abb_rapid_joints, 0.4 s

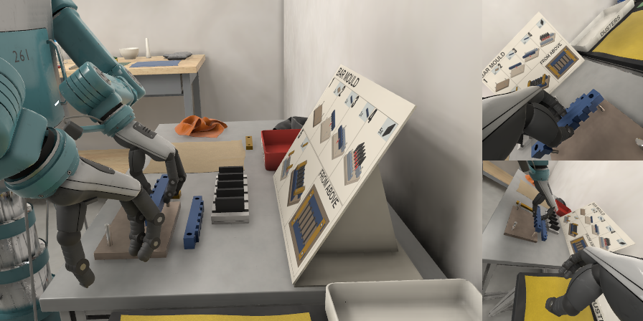R joints -13 65 17 105 93 -66 -48, 380 -420 127, 0 0 -100, 65 76 0, 51, tips 15 14 124, 21 80 125, 4 80 125. L joints 44 -9 -80 92 0 -100 79, 373 -127 72, 0 0 -100, -100 2 0, 13, tips 16 -34 123, 21 -62 125, 4 -62 125. Torso joints 342. Base. Camera 527 -821 383, 0 94 -34, 100 -1 -3
T_ROB_R: MoveAbsJ [-12.8,64.9,16.9,105.1,93.1,-66.5,-47.9], vmax, fine, tool0;
T_ROB_R: g_MoveTo 50.5;
T_ROB_R: Set_thumb [15.2,14.1,124.2];
T_ROB_R: Set_index [21.1,79.6,125.1];
T_ROB_R: Set_middle [4.1,79.7,124.9];
T_ROB_L: MoveAbsJ [44.5,-9.0,-79.5,92.1,0.2,-100.3,78.8], vmax, fine, tool0;
T_ROB_L: g_MoveTo 12.7;
T_ROB_L: Set_thumb [15.7,-34.3,123.2];
T_ROB_L: Set_index [20.8,-61.8,124.9];
T_ROB_L: Set_middle [4.2,-62.0,124.9];
Set_torso [342.3];
Set_base [0.0,0.0,0.0];

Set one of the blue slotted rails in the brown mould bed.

T_ROB_R: MoveAbsJ [-12.9,64.9,16.9,105.1,93.1,-66.4,-47.9], vmax, fine, tool0;
T_ROB_R: g_MoveTo 50.8;
T_ROB_R: Set_thumb [14.8,13.8,124.0];
T_ROB_R: Set_index [21.0,79.7,125.1];
T_ROB_R: Set_middle [4.2,79.7,124.9];
T_ROB_L: MoveAbsJ [47.0,-8.3,-82.4,91.8,3.2,-99.6,82.1], vmax, fine, tool0;
T_ROB_L: g_MoveTo 0.0;
T_ROB_L: Set_thumb [17.7,-56.3,114.1];
T_ROB_L: Set_index [20.2,-46.9,119.0];
T_ROB_L: Set_middle [4.5,-53.9,121.1];
